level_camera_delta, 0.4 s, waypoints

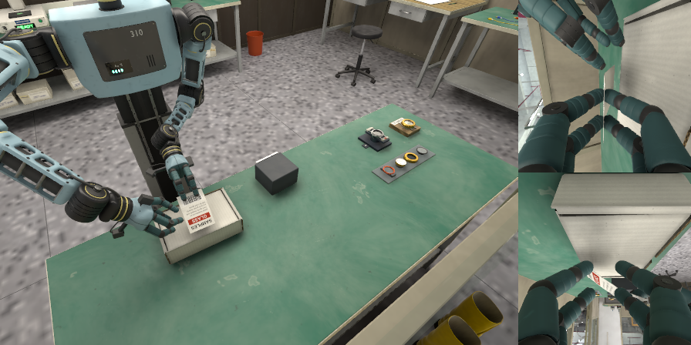R -246 623 448, 59 74 32, -48 1 87, 24, tips 19 -20 131, 19 20 131, -19 20 131, -19 -19 131. L -210 613 526, 45 34 -83, -17 94 30, 0, tips 18 5 130, 19 -6 130, -19 -6 131, -19 4 131. Base. Camera 752, -1 70 71, 100 1 0

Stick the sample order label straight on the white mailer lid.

R540504520500500500501t500500501i500500500m500500500r500500500 L495533509507500503500t500488493i500519489m500522488r500478487
